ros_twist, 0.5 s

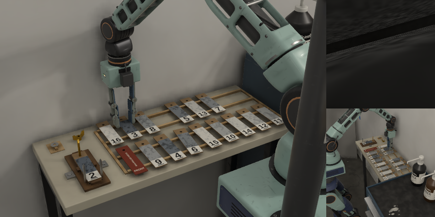R 595 148 31, 0 -1 -100, 0 -100 1, 35. Base. Camera -452 579 738, 76 -41 -51, -48 -88 -1

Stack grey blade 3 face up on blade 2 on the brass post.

twist: {linear: {x: -0.066, y: 0.060, z: 0.113}, angular: {x: 0.00, y: 0.00, z: 0.00}}
gripper: {position: 0.026}
cmd_vel: {linear: {x: 0.000, y: 0.000}, angular: {z: 0.000}}
